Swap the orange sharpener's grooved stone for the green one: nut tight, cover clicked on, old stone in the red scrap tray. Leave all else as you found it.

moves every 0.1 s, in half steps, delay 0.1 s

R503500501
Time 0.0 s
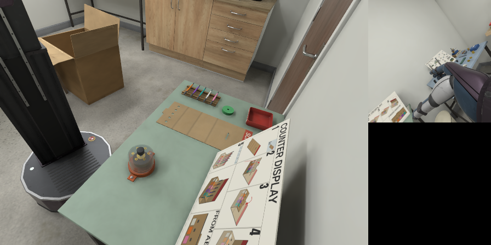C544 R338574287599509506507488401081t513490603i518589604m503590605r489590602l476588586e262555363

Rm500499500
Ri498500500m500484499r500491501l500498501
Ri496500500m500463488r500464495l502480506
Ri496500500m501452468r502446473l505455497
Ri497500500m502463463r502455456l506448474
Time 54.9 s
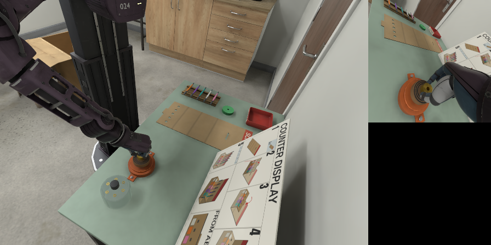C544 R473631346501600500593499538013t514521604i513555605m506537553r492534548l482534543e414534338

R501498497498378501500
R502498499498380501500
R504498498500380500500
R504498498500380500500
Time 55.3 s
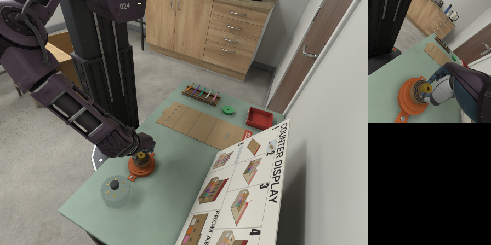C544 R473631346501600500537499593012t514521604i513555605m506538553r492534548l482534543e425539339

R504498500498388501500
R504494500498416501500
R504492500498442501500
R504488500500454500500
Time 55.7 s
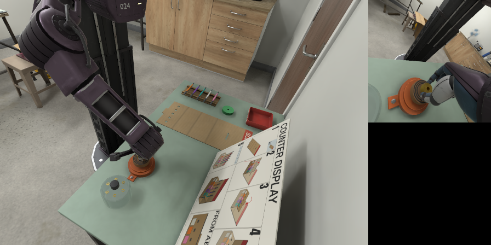C544 R473631345500600501468499595012t514521604i513555605m506538553r492534548l482534543e440541342

R503488501500462500500
R501484502498476501500
R499486503
hold
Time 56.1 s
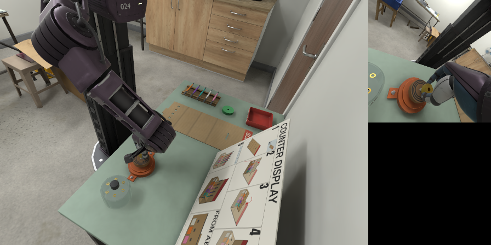C544 R473628345500600501445500584011t511522604i513555605m506538553r492534548l482534543e444539343

R499496503
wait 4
R499498503t503514496r500501499l500501499
hold
hold
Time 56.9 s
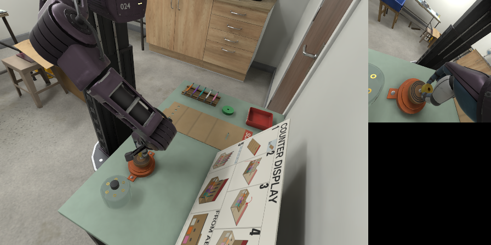C544 R473627345500600500445500583011t511522604i513555605m506538553r492534548l482535543e444538343

R502492504500510500500
R507486505500524500500i502487496r499501500
R514490509500546500500
R520502512500566500500e478502493
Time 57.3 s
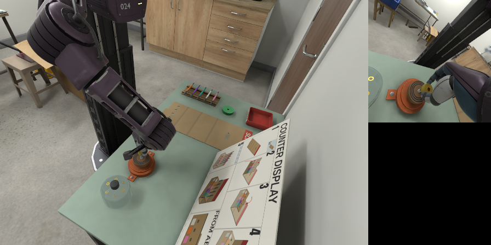C544 R474627346500600500448500585011t513522604i513555605m506538553r492535547l482535542e443538342

R525508514500578500500
R528508515500584500500
R528506515502584499500
R528504515501584497500
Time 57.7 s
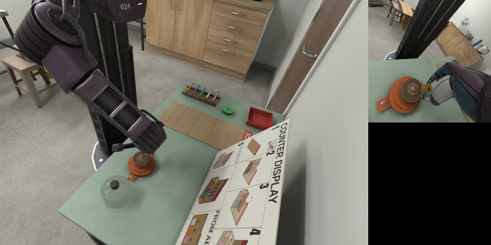C544 R478627348499600500497500600011t513522604i513555605m506538553r491536547l482535542e438538341

R528504515499586498500
R528504515499586498500
R528504515500584500500
R528504515500584500500
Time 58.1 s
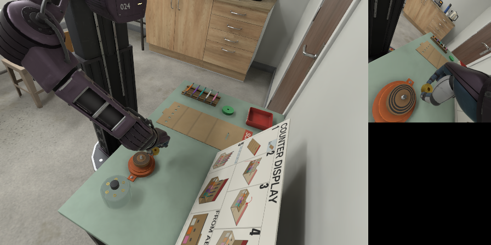C544 R484629350500600500552500585011t513522604i513555605m506537553r491536547l482535542e430538339

R528510515499586498500
R528514515499586498500
R529524517499584498500
R529530517499582498500
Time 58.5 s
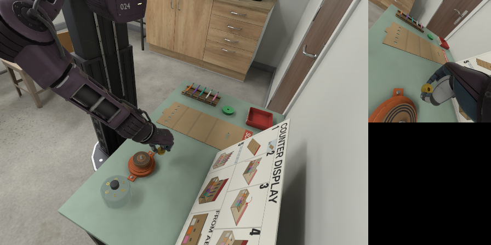C544 R489631352500600500590500544011t513522604i513555605m506537553r491536547l482535542e428536339

R526536516500578500500e531530511
R520538512500568500500e514548513
R511540508498542501500e498554514
R505538506498518501500e491550514
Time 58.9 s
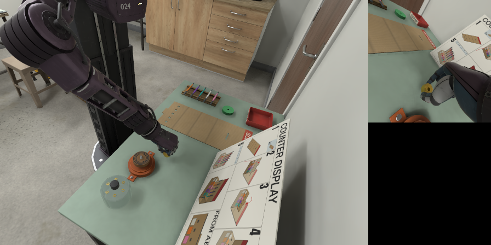C544 R495637355501600501600500493011t513522604i513555605m506538553r491536547l482535542e434540340

R501530502e492538511
R499522503e495526507
R499512503e497512504
R501504502499500498500t501511497i502490497e501506502
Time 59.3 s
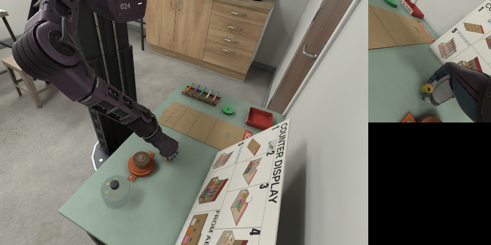C544 R495644355500600500599500485011t513522604i513555605m506538553r491536547l482535542e434547343

R501500502t500503499i500497499e498502501
Rt500499500i500501500
Rt500497500i500503500
Rt500495500i500505500
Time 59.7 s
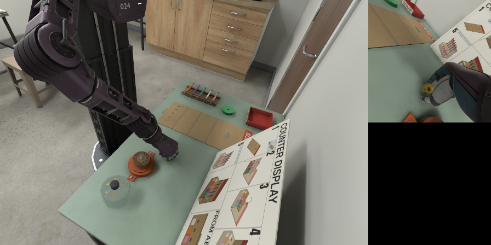C544 R495644355501600500599499485013t513521604i513556605m506538553r491536547l482535542e433548343

Rt500493500i500508500m500499504r500500501l500499503
Ri500506500m500498506r500498505
Rt500497500m500499507r500499504l501498505
Rm499500505l500499502
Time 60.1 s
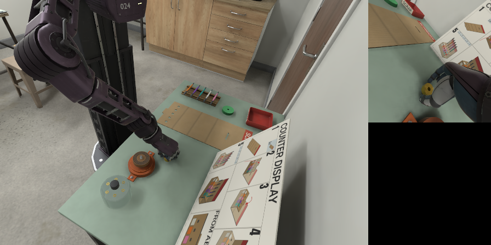C544 R495644355501600500599499485022t513515604i513563605m506536556r491535549l481534544e433548343

Rm499501504r500500502l501498503
hold
Rr500500502l501499502
Rr500500502
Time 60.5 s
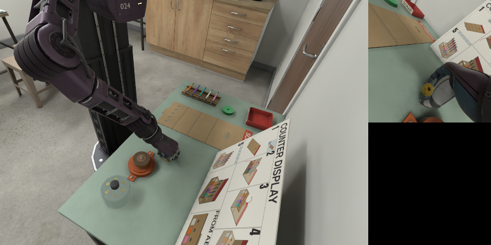C544 R495644355501600500599499485024t513514604i513564605m505537562r491534553l482532548e433548343

Rl500500501
R499488503t500487500i500513500r500500502
R498470501500502500500t500482500i500518500
R491454496506512499500t500483500l500501501e470474486
R477444490516528496500t500491500i500508500
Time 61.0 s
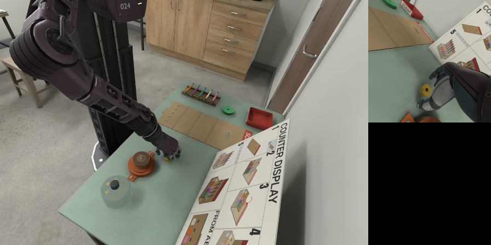C544 R495641355501600500599499484043t513502604i513578605m505537562r491534555l482532549e433546342

R460444485523544492500
R451448480528554490500
R448462478529558487500
R448478478527558483500
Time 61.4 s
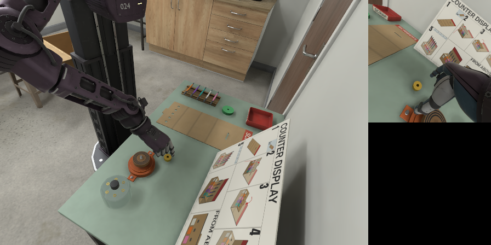C544 R488630352509598515589499455051t513496604i513582605m505537562r491534556l482533550e419542340

R447490480526558480500e414516517
R445492481525558478500e421514521
R445490481523560475500e426510523
R445490481519560472500
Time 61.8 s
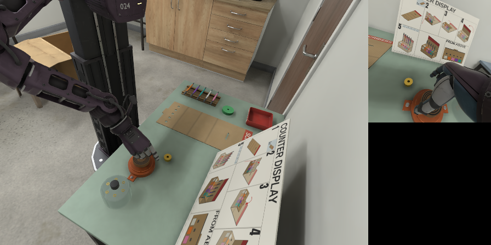C544 R478628348529592524565499424051t513496604i513582605m505537562r491534556l482533550e402543342

R451496485517556471500
R460506487511550474500
R479520495509536482500t500503501i500498501
R500534500504520491500t500509501i500492501m500500499r500500499l501500499
